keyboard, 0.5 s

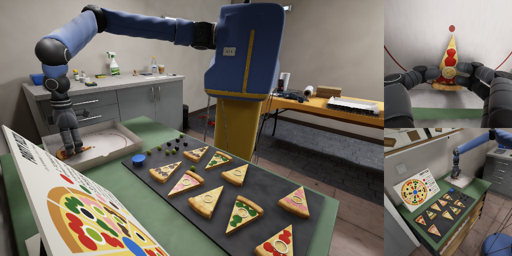R -468 381 612, -2 100 -6, 69 -3 -72, 27, tips 0 -26 157, 15 24 159, -15 25 160. Base. Camera 394, 1 41 91, 100 -2 0

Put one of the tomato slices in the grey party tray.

> r1 w1 l1 z4 thumb 0 0 1 index 0 0 1
